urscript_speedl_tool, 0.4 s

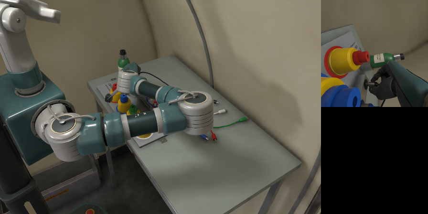R -99 732 971, 41 76 50, -51 -26 82, 0, tips 15 37 125, 17 60 127, 6 45 63, -10 43 57, -20 38 54. Base. Camera 794, 0 67 74, 100 0 0

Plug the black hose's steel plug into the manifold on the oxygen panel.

speedl(in_tool([0.005, 0.000, -0.002, 0.00, 0.00, 0.00]), a=5)
rq_move(255)
set_thumb([0.000, 0.000, 0.000])
set_index([0.000, 0.000, 0.000])
set_middle([0.000, 0.000, 0.000])
set_ring([0.000, 0.000, 0.000])
set_little([0.000, 0.000, 0.000])
set_base([0.000, 0.000, 0.000])
